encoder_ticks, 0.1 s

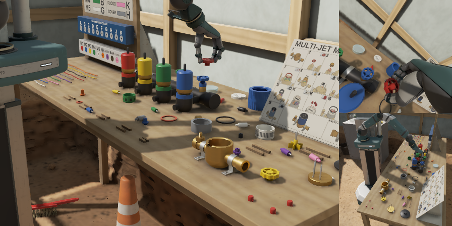R joints -68 47 81 15 0, 309 644 197, 0 0 -100, 38 92 0, 38, tips 15 19 124, 24 72 125, 6 72 126. Torso joints 724. Base. Camera 1191 -575 504, -62 72 -32, 76 66 1
1278,2581,2967,2224,2050,38,15,19,124,24,72,125,6,72,126,724,0,0,2048

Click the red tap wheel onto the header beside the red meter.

1278,2579,2968,2224,2050,23,15,34,121,23,65,124,6,64,123,724,0,0,2128
